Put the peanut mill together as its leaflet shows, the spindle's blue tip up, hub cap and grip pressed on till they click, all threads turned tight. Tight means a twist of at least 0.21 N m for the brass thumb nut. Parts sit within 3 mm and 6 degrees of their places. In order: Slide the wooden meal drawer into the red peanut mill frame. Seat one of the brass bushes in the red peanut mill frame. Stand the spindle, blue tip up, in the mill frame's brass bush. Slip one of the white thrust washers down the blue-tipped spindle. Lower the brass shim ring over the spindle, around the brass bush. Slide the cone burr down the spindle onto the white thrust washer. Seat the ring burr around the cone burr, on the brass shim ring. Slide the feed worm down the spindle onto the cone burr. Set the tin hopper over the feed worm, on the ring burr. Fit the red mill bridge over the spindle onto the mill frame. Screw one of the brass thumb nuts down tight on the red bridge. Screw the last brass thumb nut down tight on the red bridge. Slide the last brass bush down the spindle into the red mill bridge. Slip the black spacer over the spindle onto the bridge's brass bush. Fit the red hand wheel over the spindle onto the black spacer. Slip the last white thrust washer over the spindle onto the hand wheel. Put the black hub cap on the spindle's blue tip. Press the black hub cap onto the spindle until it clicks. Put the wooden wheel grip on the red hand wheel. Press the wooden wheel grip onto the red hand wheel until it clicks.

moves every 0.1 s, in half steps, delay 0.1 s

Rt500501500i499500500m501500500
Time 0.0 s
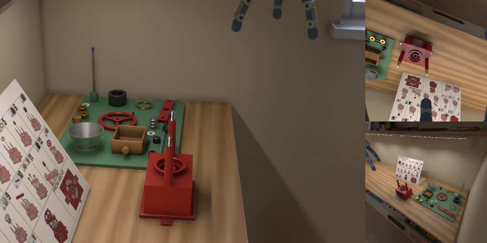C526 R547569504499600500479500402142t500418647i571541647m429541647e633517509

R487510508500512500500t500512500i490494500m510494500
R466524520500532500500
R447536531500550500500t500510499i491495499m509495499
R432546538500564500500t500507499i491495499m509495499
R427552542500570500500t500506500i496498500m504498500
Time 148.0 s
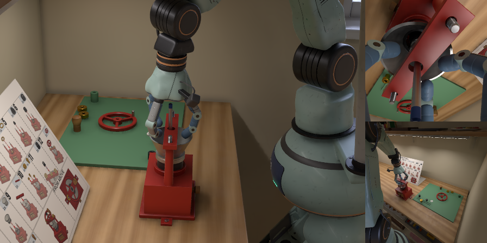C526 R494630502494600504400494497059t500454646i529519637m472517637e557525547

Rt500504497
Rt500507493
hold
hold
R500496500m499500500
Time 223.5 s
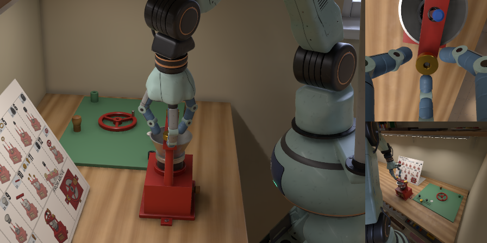C526 R497623487501599515596504471039t500472646i523514647m476514647e553530537

R500500500500394483500
R500500500500398483500
R500500500500436490500
R500500500500478497500
hold
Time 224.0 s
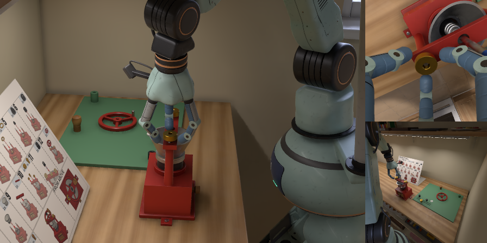C526 R497623487501599515583491556039t500472646i523514647m476514647e552530537

hold
R500502500493502500500t500505500i496497500m505497500
R500504503487504501500
R500502503492506501500t500505500i496497500m505497500
Rt500505500i496498500m505497500
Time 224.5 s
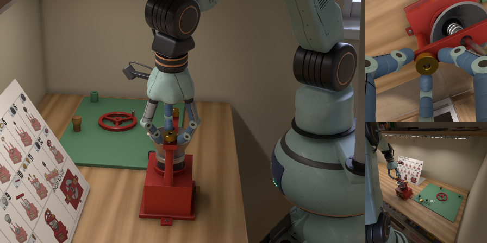C526 R497623487500599510583494556032t500476646i521512647m479512647e553529538

R501500498500504500500t500504500i496498500m503499500
R500500500499512502500t500505500i496498500m500500499
R499500502499548504500t500502499i497498498m504497498
R500502500500588507500t500505497i492496496m510493495
R500502500500606510500t500507496i490495495m512492494
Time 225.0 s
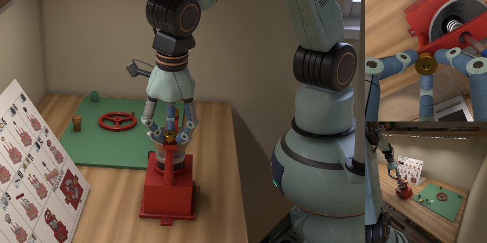C526 R497623487500600509595497532026t500480647i518510647m481511647e554528539

R500500500502608511500t500508496i489495494m512492494
R498500499500608510500t500509496i487494494m513491494
R498500499500610510500t500510496i486494494
R499498502500610510500m513491494
R497498500500608510500
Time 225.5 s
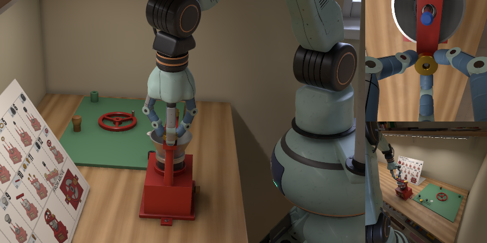C526 R497623487500600508576505435024t500480646i517509646m483511646e554528539

R497500500502608511500m513490493
R498500499503608509500
R498498499500610510500
R499498502500608510500
R499500502500608510500
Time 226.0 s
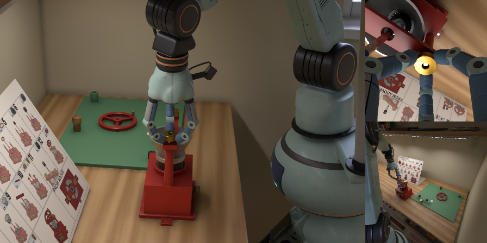C526 R497623487500600508483508402023t500480647i517509646m483510646e554528539

R499500502502610511500
R499498502502608511500
R499498502500608510500
R499498502500610510500
R499498502503610509500
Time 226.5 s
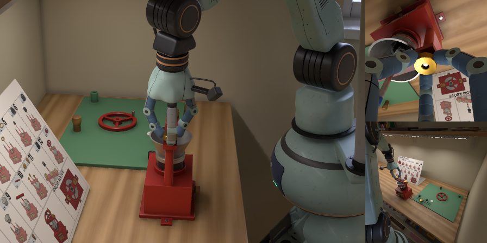C526 R497623487500600508411504455023t500480647i517509646m483510647e554528539

R499498502503608509500
R499500502500608510500
R499500502500610510500
R499498502502610511500t500511495i488495495
R500498500502608511500
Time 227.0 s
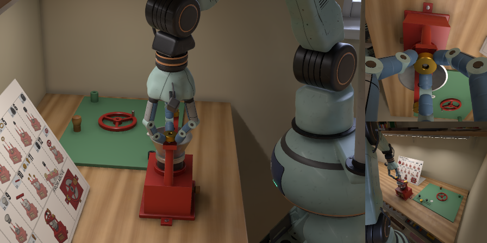C526 R497623487501600508422495562023t500480646i516509646m482509647e554528539

R502498501502610511500
R499498502500610510500
R500498500500608510500
R500498500500610510500
R500498500501600508500
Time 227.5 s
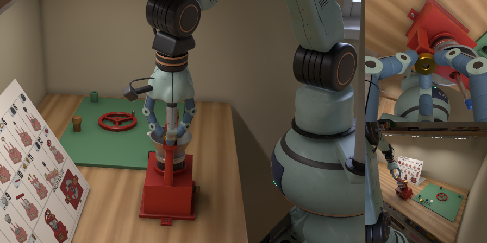C526 R497623487500600508503492600023t500480646i516510646m482510647e554528539

R500498500501564506500i488493493
hold
hold
hold
hold
hold
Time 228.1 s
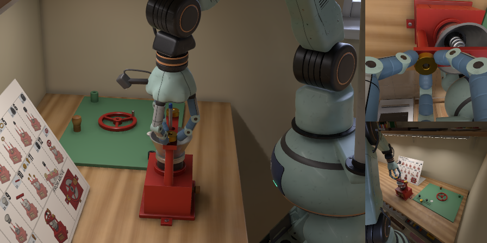C526 R497623487500600508549493587023t500480646i517510646m482510647e554528539

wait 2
R500496500507500500500t500505498i494496497m508496497
R498494499513490499500t500499500i499500500m501500500
R498496499510452492500t500498500i502501500m498501500
R500496500502412487500t500496500i504502500m497502500
R502498501500394483500t500494500i506503500m495504499
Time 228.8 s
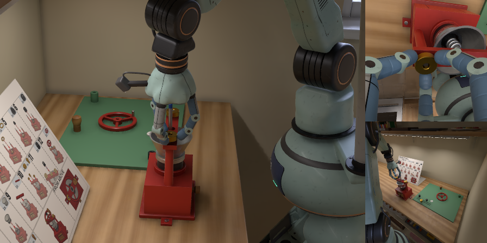C526 R497623487500599515526486595028t500478646i518511647m479511648e553529537

R502500501500392483500t500494500m496504499
R500502500500390483500t500497500m497502499
R500500500499392484500m499500500
R500500500499392484500
R500500500500390483500m501500500
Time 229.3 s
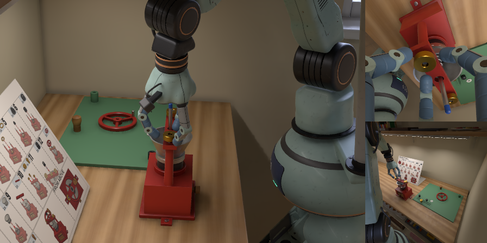C526 R497622487500599515430490571039t500472646i523514647m475514647e553529537

R500500500500392483500
R500500500498392482500
R500500500498392482500
R500500500500392483500
R500500500499390484500
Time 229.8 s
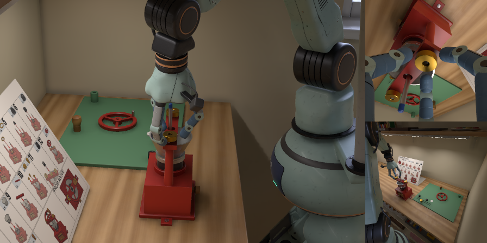C526 R497623487501599514401503487039t500472646i523514647m476514647e553529537

R500500500499392484500
R500500500500390483500
R500500500500390483500
R500500500500392483500
R500500500500390483500
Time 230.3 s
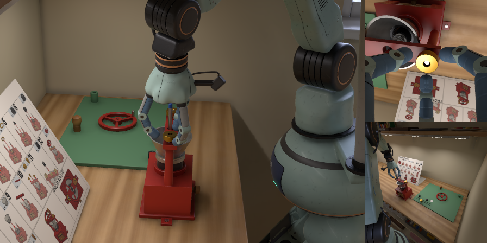C526 R497623487501599515462514409039t500472646i523514647m476514647e553529537

R500500500499392484500
R500500500499390484500
R500500500500390483500
R501500498500392483500
R500500500500392483500
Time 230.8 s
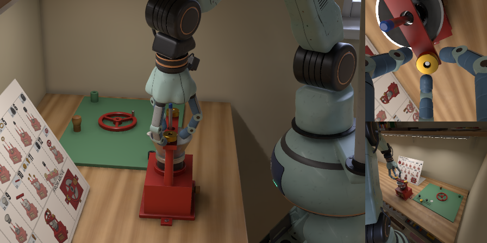C526 R497623487500599515568510428039t500472646i523514647m476514647e553529537

R500500500500392483500
R500500500499390484500
R500500500497390483500
R500500500500392483500
R500500500499398484500
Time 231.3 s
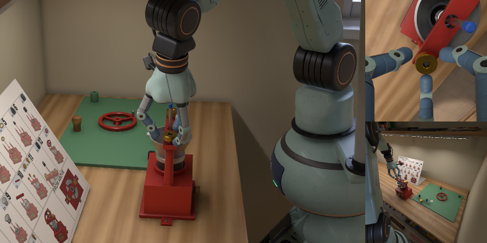C526 R497623487501599514598496521039t500472646i523514647m476514647e553529537

R500500500500436490500
R500500500500478497500
hold
hold
hold
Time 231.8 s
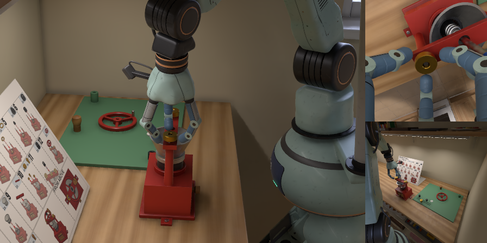C526 R497623487500599514582491557039t500472646i523514647m476514647e553529537

hold
hold
R500502500
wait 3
R500502503494502501500t500504500i496497500m505497500
R500504503487504501500
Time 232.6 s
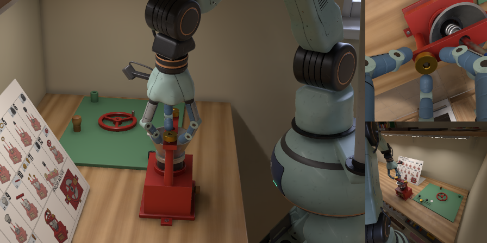C526 R497623487500599513582493557037t500473646i523513647m477514647e553529537

R500502503490504500500t500504500i496497500m505497500
R499502502497504500500t500504501i495497500m505497500
R498500499500506500500t500504501i495497500m505497500
R500500500500512500500t500505500i495497500m500499500
R500500500501548506500t500502499i498499499m503498498
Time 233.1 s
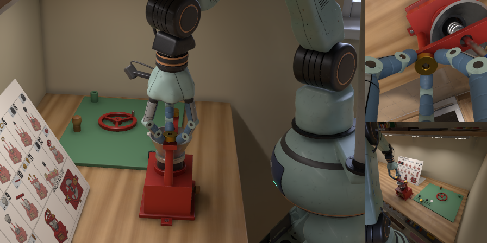C526 R497623487500600509585495553026t500479647i518510647m482511648e554528539

R500500500501588508500t500506497i492496496m508494496
R500502500500604510500t500509496i488494494m513491494
R498500499500608510500t500512495i485493492m516489492
R498500499500610510500m515490492
R498500499500608510500i485493492
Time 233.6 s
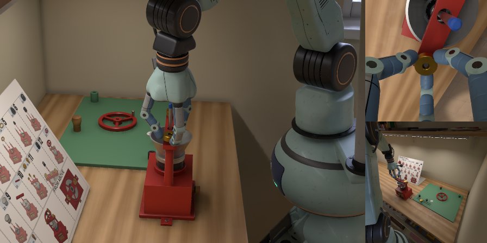C526 R497624487500600508592503462023t500480647i517509647m483511647e554528539

R500498500500610510500
R499500502502608511500m513489493
R497500500503608509500
R497498500500610510500
R497498500500608510500
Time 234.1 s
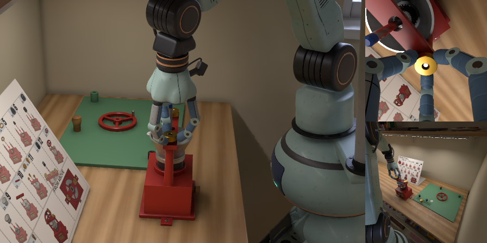C526 R497624487501600509525508403023t500480647i517508646m484511647e553528539

R499498502502610511500i484495493
R499500502502610511500
R499498502500610510500
R498498503500610510500
R498498503502608511500
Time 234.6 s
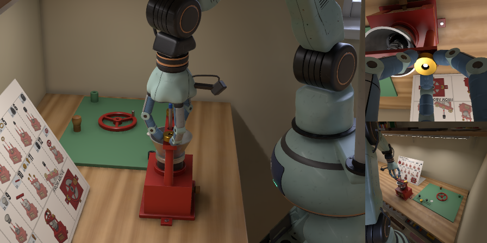C526 R497624487501600508429506430023t500480647i516509646m483511647e554528539

R499498502502608511500
R499498502500608510500
R498498503501610508500
R498498503501608508500
R500498503502608511500
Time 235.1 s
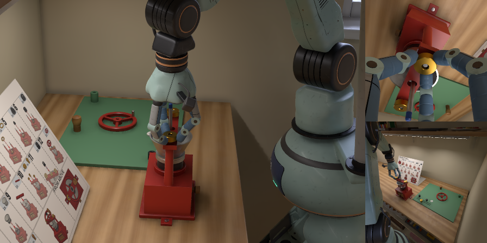C526 R497624487501600508403499525023t500480647i516509646m482510647e553528539

R500498503502610511500i487495494
R500498503502608511500
R500498503502610511500
R500498503500610510500
R500498503501610508500
